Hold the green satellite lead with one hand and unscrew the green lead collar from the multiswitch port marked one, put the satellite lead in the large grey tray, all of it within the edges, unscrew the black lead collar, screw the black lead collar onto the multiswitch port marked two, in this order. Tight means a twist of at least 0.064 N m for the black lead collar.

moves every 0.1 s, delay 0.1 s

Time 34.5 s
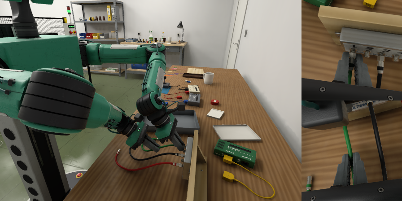C525 R512615387578561490476514404006e466528316 L535607381554581478473492404010e509538482

L499500497456500514500
L499499497456499514500
L499499497456499514500
L499498497456500514500
L499498498460500512500
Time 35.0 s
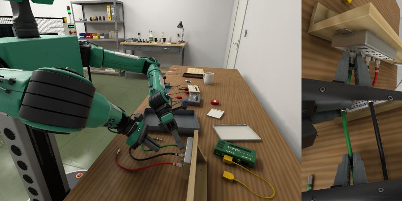C525 R512615388578561490476514404006e466528316 L535606380538547420484419444010e498566513

L499498498465499511500
L499498499475499509500
L500499500484500506500
L500499500492500503500
hold
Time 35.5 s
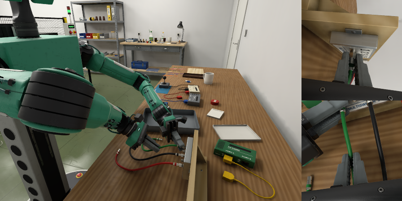C525 R512615387578562490476514404006e466528316 L535605380534515407495402483010e485588517

hold
L500500500501499500510
L499500500502499499500
L498500499506500498500
L497500499513500496500
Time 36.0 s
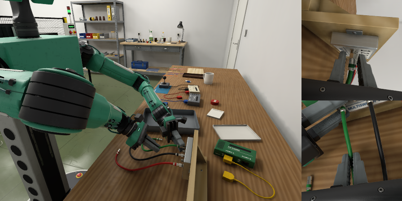C525 R512615387578562490476514404006e466528316 L535606380535517408494402480020e485588517

L497499499524500493500
L497501501536500490500e538433484
L498501502545500487500
L496502502551500485500e536428448
R498499499 L498502503554500484500
